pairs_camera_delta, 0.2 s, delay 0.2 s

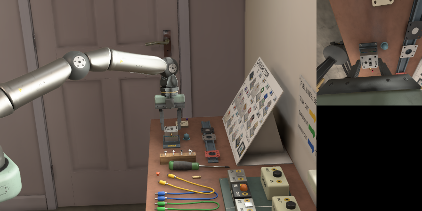R 48 80 1992, 5 99 15, 100 -5 -2, 50. Base. Camera 845, -5 -93 -35

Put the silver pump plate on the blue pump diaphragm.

position x=+0 y=+0 z=+0 rotation rx=+0.1 ry=+0.0 rz=+0.0 grip=+10 | base forward=+0 left=+0 turn_left=+0.0
